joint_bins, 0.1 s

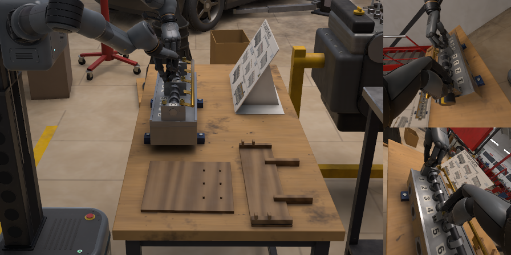R joints 101 75 -112 131 53 -27 55, 518 -61 184, 5 5 -100, 70 71 7, 3, tips 12 37 123, 24 55 124, 6 58 125, -13 42 57. L joints 85 84 -88 119 123 -39 -39, 519 149 184, 3 -7 -100, -25 96 -7, 3, tips 18 -37 122, 24 -57 124, 6 -56 125, -13 -42 57. Torso joints 672. Base. Camera 618 -1826 865, 0 89 -45, 100 1 0

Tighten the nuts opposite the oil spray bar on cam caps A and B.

122 127 134 132 116 110 153 0 128 128 128 128 128 128 128 128 128 128 128 128 124 122 135 118 137 112 106 0 128 128 128 128 128 128 128 128 128 128 128 128 128 128 128 128
